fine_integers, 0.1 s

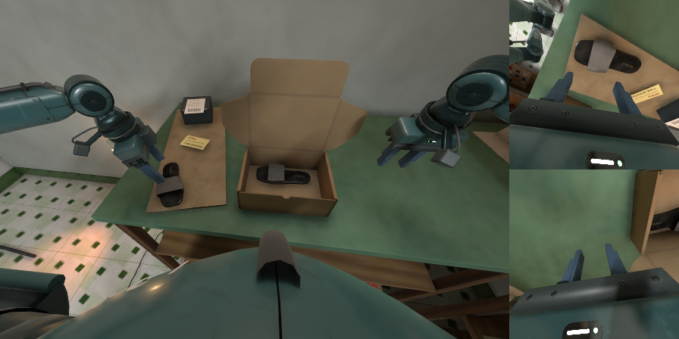R 453 -299 163, 21 0 -98, 1 100 0, 40. L 418 289 122, 9 -19 -98, 91 41 0, 74. Base. Head 5 48. Camera 107 8 485, 67 6 -74, 9 -100 0
45258,-29923,16260,129,29347,-41,4010,41845,28929,12166,16094,24815,-1686,7429,0,0,0,883,8392

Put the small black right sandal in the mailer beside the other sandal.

45318,-29945,16214,130,29352,-43,4010,41900,28919,12162,16188,24809,-1636,7429,0,-23,-2,881,8391
